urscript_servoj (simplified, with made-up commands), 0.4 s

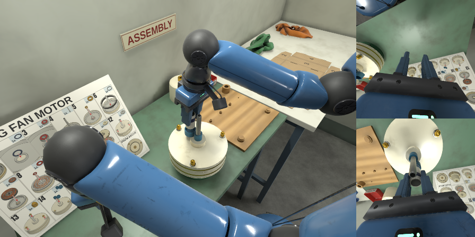R joints -35 19 94 -4 -108 34, 483 48 193, 12 -1 -99, 0 100 -1, 28. L joints 23 3 112 7 -111 -50, 440 340 176, 13 -7 -99, 50 87 0, 34. Torso joints 788. Base. Camera 198 372 618, 51 -49 -71, -72 -70 -3
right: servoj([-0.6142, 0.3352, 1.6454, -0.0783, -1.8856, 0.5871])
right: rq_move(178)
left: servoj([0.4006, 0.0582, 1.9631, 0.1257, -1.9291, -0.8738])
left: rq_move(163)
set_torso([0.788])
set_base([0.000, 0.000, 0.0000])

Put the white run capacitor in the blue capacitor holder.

right: servoj([-0.6160, 0.3104, 1.6105, -0.0786, -1.8173, 0.5937])
right: rq_move(255)
left: servoj([0.4009, 0.0586, 1.9622, 0.1259, -1.9289, -0.8741])
set_base([0.000, 0.000, 0.0001])
